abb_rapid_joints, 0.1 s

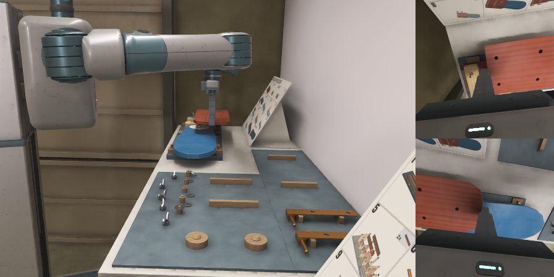R joints 93 -1 -92 84 -86 89 -75, 564 127 100, -2 -2 -100, -36 -93 2, 0. L joints 105 50 -113 81 101 -80 7, 676 426 99, 0 0 -100, -35 -94 0, 0. Torso joints 642. Base. Camera 110 -1104 360, 33 91 -24, 94 -33 2
T_ROB_R: MoveAbsJ [93.0,-0.6,-92.4,84.0,-86.3,88.9,-74.6], vmax, fine, tool0;
T_ROB_R: g_MoveTo 0.0;
T_ROB_L: MoveAbsJ [104.6,50.1,-113.0,80.6,101.0,-80.2,6.9], vmax, fine, tool0;
T_ROB_L: g_MoveTo 0.0;
Set_torso [641.6];
Set_base [0.0,0.0,0.0];

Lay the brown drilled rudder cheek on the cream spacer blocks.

T_ROB_R: MoveAbsJ [93.0,-7.0,-91.9,74.8,-86.8,88.4,-77.4], vmax, fine, tool0;
T_ROB_L: MoveAbsJ [104.3,50.8,-113.4,73.9,102.2,-80.9,-0.6], vmax, fine, tool0;
